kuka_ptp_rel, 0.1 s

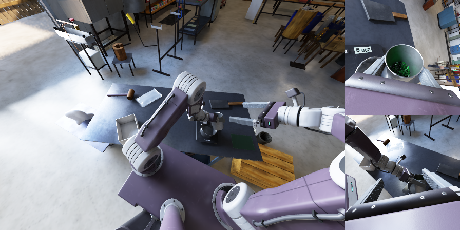R joints 21 8 115 54 70 65, 411 -107 1218, 25 72 -65, 93 -35 -3, 110. L joints -18 52 117 146 43 55, 513 -61 964, 54 -57 -62, -18 -80 58, 81. Torso joints 752. Camera 5 31 1651, 49 25 -84, 45 -89 0

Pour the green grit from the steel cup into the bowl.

L: PTP_REL {A1 -1.75, A2 2.19, A3 0.99, A4 1.58, A5 3.88, A6 1.25}
L: GRIP(70.8)
